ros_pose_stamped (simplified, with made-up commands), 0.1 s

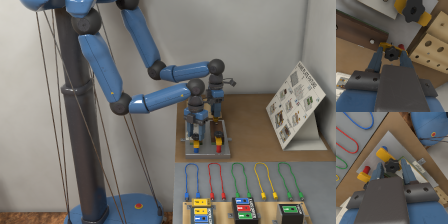R 484 -117 84, 0 0 -100, -93 37 0, 47. L 529 104 95, 0 0 -100, -45 89 0, 47. Base. Camera 830 -1653 964, -26 86 -44, 96 28 -3
right_pose: {position: {x: 0.4840, y: -0.1167, z: 0.0835}, orientation: {x: 0.561, y: -0.828, z: 0.001, w: 0.001}}
right_gripper: {position: 0.0468}
left_pose: {position: {x: 0.5288, y: 0.1041, z: 0.0950}, orientation: {x: 0.234, y: -0.972, z: 0.001, w: 0.001}}
left_gripper: {position: 0.0468}
base: {forward: 0.0000, left: 0.0000, turn_left: 0.000}

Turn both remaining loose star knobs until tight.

right_pose: {position: {x: 0.4842, y: -0.1167, z: 0.0871}, orientation: {x: 0.562, y: -0.827, z: 0.002, w: 0.001}}
left_pose: {position: {x: 0.5282, y: 0.1035, z: 0.0991}, orientation: {x: 0.234, y: -0.972, z: 0.001, w: 0.001}}
base: {forward: 0.0001, left: -0.0001, turn_left: 0.000}
